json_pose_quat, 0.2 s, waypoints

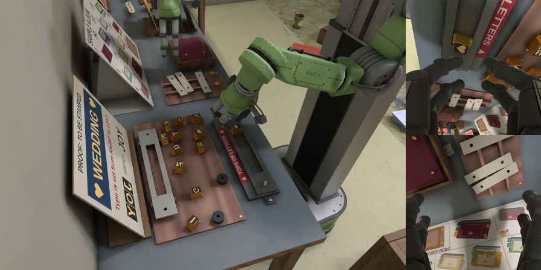R 460 -256 149, -1 0 -100, 42 91 0, 126, tips 18 -74 147, 18 74 147, -18 74 147, -18 -74 147. L 411 56 69, 4 -38 -92, 99 16 -3, 27, tips 18 21 147, 18 -22 146, -18 -20 146, -18 20 146. Base. Camera 727 585 633, -28 -63 -72, -92 40 1
{"right": {"position": [0.460, -0.256, 0.149], "rotation": [0.003, -0.216, -0.976, 0.001], "gripper": 0.126, "thumb": [0.018, -0.074, 0.147], "index": [0.018, 0.074, 0.147], "middle": [-0.018, 0.074, 0.147], "ring": [-0.018, -0.074, 0.147]}, "left": {"position": [0.411, 0.056, 0.069], "rotation": [0.139, 0.633, 0.750, -0.137], "gripper": 0.027, "thumb": [0.018, 0.021, 0.147], "index": [0.018, -0.022, 0.146], "middle": [-0.018, -0.020, 0.146], "ring": [-0.018, 0.020, 0.146]}, "base": [0.000, 0.000, 0.000]}

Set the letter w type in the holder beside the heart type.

{"left": {"position": [0.443, 0.062, 0.069], "rotation": [0.135, 0.485, 0.860, -0.086], "middle": [-0.018, -0.022, 0.147], "ring": [-0.018, 0.022, 0.147]}}
